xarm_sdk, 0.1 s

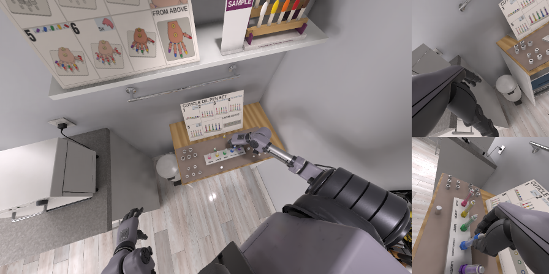R 319 -369 121, -2 0 -100, 79 61 -1, 10, tips 15 34 124, 21 58 125, 5 60 125, -12 41 57, -27 39 53. L 300 259 229, 0 0 -100, -97 26 0, 96, tips 15 12 123, 26 -105 124, 5 -106 125, -16 -106 122, -40 -102 103. Base. Camera 206 -37 960, 31 -25 -92, -63 -78 0
right.set_servo_cartesian([318.6, -369.1, 121.1, -179.2, -0.4, 127.3])
right.set_gripper_position(89)
right.move_thumb(15.2, 33.9, 124.1)
right.move_index(21.4, 58.1, 125.4)
right.move_middle(5.0, 59.9, 124.7)
right.move_ring(-11.6, 41.1, 57.1)
right.move_little(-27.4, 38.6, 52.9)
left.set_servo_cartesian([300.2, 259.4, 229.4, 180.0, -0.2, -104.9])
left.set_gripper_position(850)
left.move_thumb(15.0, 12.0, 123.1)
left.move_index(25.9, -105.4, 124.4)
left.move_middle(5.0, -106.2, 125.3)
left.move_ring(-16.1, -106.3, 121.7)
left.move_little(-39.7, -102.0, 103.2)
base.move(0.0, 0.0, 0.0)

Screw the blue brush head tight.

right.set_servo_cartesian([318.7, -367.2, 121.0, -179.7, -0.1, 99.6])
right.set_gripper_position(0)
right.move_thumb(17.1, 48.7, 119.5)
right.move_index(20.4, 50.4, 122.7)
right.move_middle(5.0, 53.3, 122.1)
right.move_ring(-11.5, 41.6, 56.7)
right.move_little(-27.3, 39.4, 51.1)
left.set_servo_cartesian([300.2, 259.8, 229.6, 180.0, -0.1, -104.9])
left.move_thumb(15.0, 11.9, 123.1)
base.move(0.0, -0.1, 0.0)
